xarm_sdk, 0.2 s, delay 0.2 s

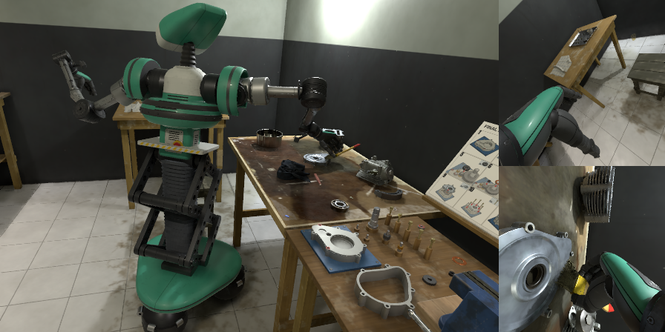R 396 -642 51, -26 -69 -67, 93 -35 0, 37, tips 14 19 124, 20 71 125, 4 72 125, -12 66 122, -28 67 109. L 242 677 227, 0 0 -100, -100 0 0, 96, tips 15 12 123, 21 -106 124, 4 -106 125, -13 -107 122, -28 -104 102. Base. Camera -1135 -585 581, 89 22 -39, 27 -96 6
right.set_servo_cartesian([395.5, -642.1, 51.0, 179.7, 47.7, 69.0])
right.set_gripper_position(325)
right.move_thumb(14.5, 19.5, 124.5)
right.move_index(20.3, 70.8, 125.0)
right.move_middle(4.0, 71.6, 125.4)
right.move_ring(-12.4, 65.6, 121.9)
right.move_little(-27.7, 67.5, 109.3)
left.set_servo_cartesian([242.1, 677.1, 227.2, -179.9, -0.1, -90.0])
left.set_gripper_position(850)
left.move_thumb(15.0, 12.0, 123.1)
left.move_index(21.1, -105.7, 124.2)
left.move_middle(4.0, -106.2, 125.3)
left.move_ring(-12.6, -106.9, 121.5)
left.move_little(-28.1, -104.4, 102.2)
base.move(0.0, 0.0, 0.0)

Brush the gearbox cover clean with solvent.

right.set_servo_cartesian([389.5, -627.7, 85.5, 179.6, 47.6, 68.9])
right.set_gripper_position(196)
right.move_thumb(16.9, 58.5, 110.5)
right.move_index(19.9, 48.0, 117.4)
right.move_middle(4.7, 57.8, 120.5)
right.move_ring(-12.1, 63.0, 120.5)
right.move_little(-27.6, 67.4, 109.3)
left.set_servo_cartesian([242.0, 677.2, 227.1, -179.9, -0.1, -90.0])
base.move(0.2, 0.0, 0.0)
